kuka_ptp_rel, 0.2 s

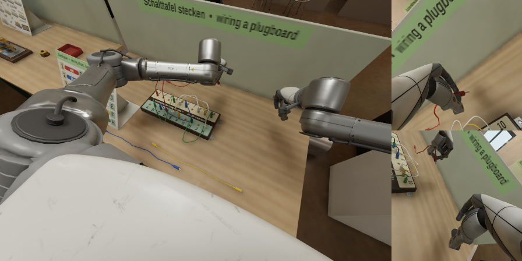R joints 70 54 -85 127 35 -69 66, 597 -102 1028, 9 -16 -98, 86 51 0, 12, tips 16 31 122, 18 71 123, 7 47 80, -11 43 71. L joints 52 52 -62 112 32 -77 69, 679 200 1003, 2 6 -100, -100 2 -2, 0, tips 18 -39 122, 19 -62 124, 7 -48 68, -11 -47 60. Torso joints 817. Base. Head 27 59. Camera 117 30 1499, 46 23 -86, 45 -89 0

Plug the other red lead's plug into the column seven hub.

R: GRIP(11.6)
L: PTP_REL {A1 0.57, A2 3.16, A3 -4.70, A4 6.06, A5 -4.93, A6 -6.46, A7 -4.61}
L: GRIP(0.4)
